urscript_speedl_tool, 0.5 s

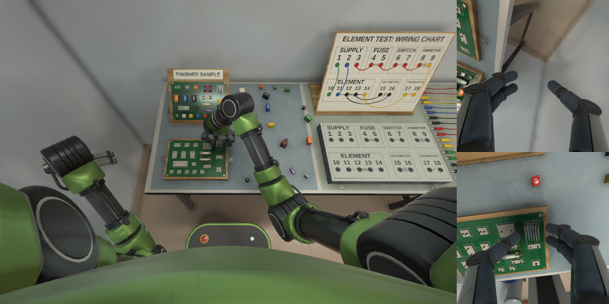R -34 722 377, 5 100 0, 100 -4 -3, 40, tips 0 -29 145, 12 28 146, -12 28 146. L -419 651 261, 3 91 42, -93 18 -33, 48, tips 0 33 145, 12 -32 147, -12 -32 147. Base. Head 0 65. Camera 741, 0 91 42, 100 0 0

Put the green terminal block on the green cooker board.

speedl(in_tool([0.134, 0.142, -0.063, -0.46, 0.74, -1.04]), a=5) # right
rq_move(164) # right
set_thumb([0.000, 0.000, 0.000]) # right
set_index([0.000, 0.000, 0.000]) # right
set_middle([0.000, 0.000, 0.000]) # right
speedl(in_tool([0.000, 0.000, 0.000, 0.00, 0.00, 0.00]), a=5) # left
rq_move(158) # left
set_thumb([0.000, 0.000, 0.000]) # left
set_index([0.000, 0.000, 0.000]) # left
set_middle([0.000, 0.000, 0.000]) # left
set_base([0.000, 0.000, 0.000])
set_head([0.00, 0.00])
